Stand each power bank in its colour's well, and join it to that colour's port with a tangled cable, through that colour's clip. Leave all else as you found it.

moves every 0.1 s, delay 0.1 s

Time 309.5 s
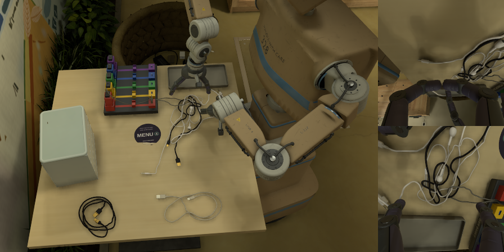C555 R502767472489599500402489485126t500425646i500574647e502667516 L526769450497582558400500494001t500511627i500493627e557714365

Lt500485489i500523480
Lt500487493i500522484
Lt500506511i500504507
Lt500536524i500465525
Lt500563520i500439523
Lt500559508i500436512
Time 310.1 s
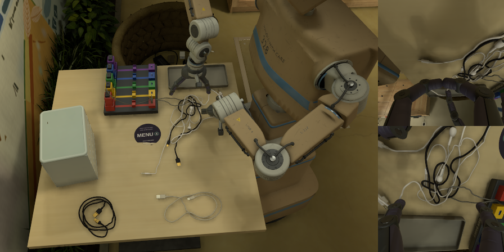C555 R502767472489599500402489485126t500425646i500574647e502667516 L526769450497582558400500494007t500516639i500492637e557714365

Li500456496
Lt500515496i500479494
Li500490495
Lt500500499i500497498
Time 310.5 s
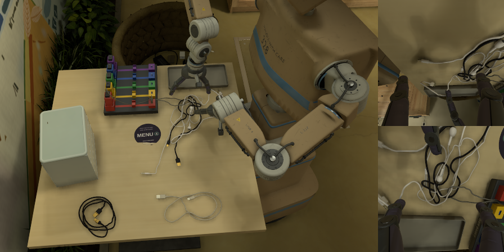C555 R502767472489599500402489485126t500425646i500574647e502667516 L526769450497582558400500494126t500574647i500428649e557714365

Lt500501498i500503499
Lt500489503i500522504
Lt500470508i500541506
Lt500468507i500543501
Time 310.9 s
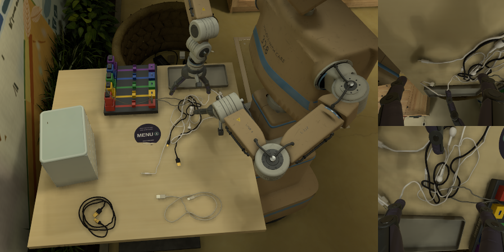C555 R502767472489599500402489485126t500425646i500574647e502667516 L526769450497582558400500494126t500575646i500431648e557714365

Lt500475504i500536496
Lt500485500
Lt500487498i500510496
Lt500487496
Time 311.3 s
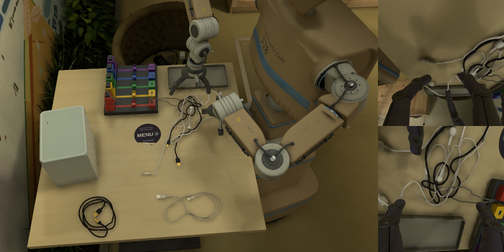C555 R502767472489599500402489485126t500425646i500574647e502667516 L526769450497582558400500494052t500543653i500474649e557714365

Lt500485494
Lt500488495
hold
hold
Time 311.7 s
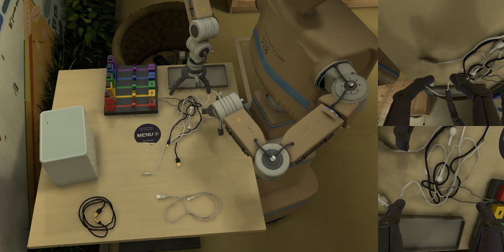C555 R502767472489599500402489485126t500425646i500574647e502667516 L526769450497582558400500494026t500523648i500480646e557714365

L498499505501503500500
L494499510502507500500
L491500513503510500500
L489500516505512500500
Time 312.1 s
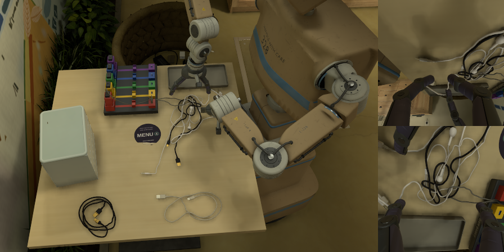C555 R502767472489599500402489485126t500425646i500574647e502667516 L525769452500581559400501499023t500520646i500480646e555714367

L488501517505513500500
L489501517504512500500
L490501516504511501500
L494503514503508501500
